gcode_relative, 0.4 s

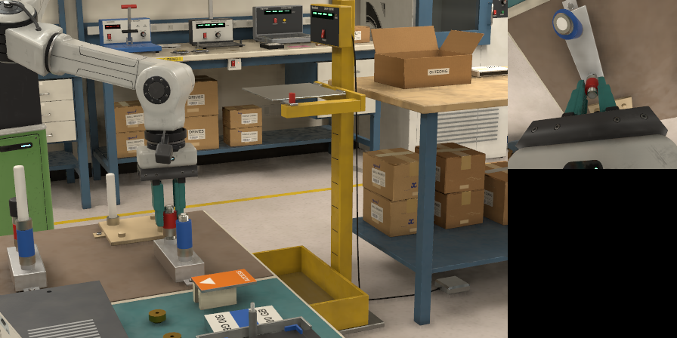R 913 -62 934, 0 0 -100, -37 -93 0, 24. Base. Camera 2048 -702 1345, -79 57 -25, 59 81 -2

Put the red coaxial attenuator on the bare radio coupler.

G91 G1 X0.3 Y-0.5 Z-3.9 A0.0 B0.0 C-5.8 S0.0
